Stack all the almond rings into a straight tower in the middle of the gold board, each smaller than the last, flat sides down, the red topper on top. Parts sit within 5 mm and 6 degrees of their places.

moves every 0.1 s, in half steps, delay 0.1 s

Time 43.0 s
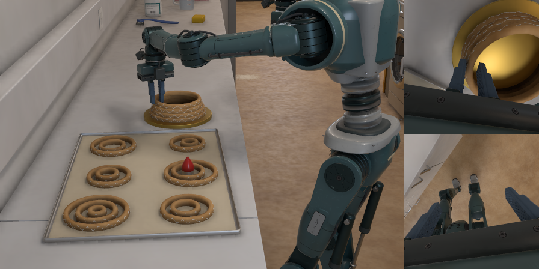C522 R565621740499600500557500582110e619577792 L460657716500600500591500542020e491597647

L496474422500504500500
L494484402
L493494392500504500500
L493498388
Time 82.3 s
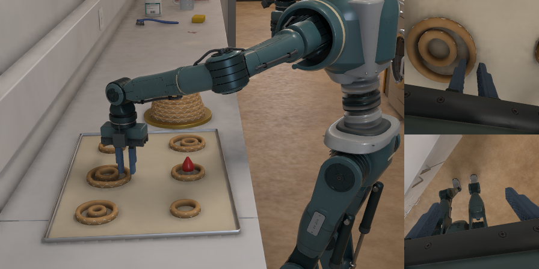C522 R565621740499600500557500582110e619577792 L447668601500600500598500479020e510592566

hold
L500502502
L500504502
L500506500
L500508500
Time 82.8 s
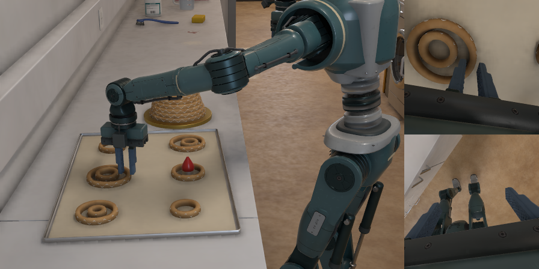C522 R565621740499600500557500582110e619577792 L447669601500600500598500478020e510592567

L500510500
L500510500
L500510500
L500512500
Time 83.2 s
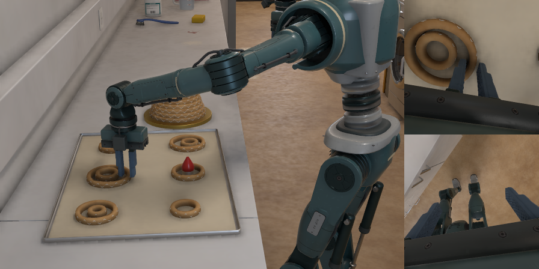C522 R565621740499600500557500582110e619577792 L447671601500600500598500478020e510593567

L500512500
L500510500
L500506500
hold
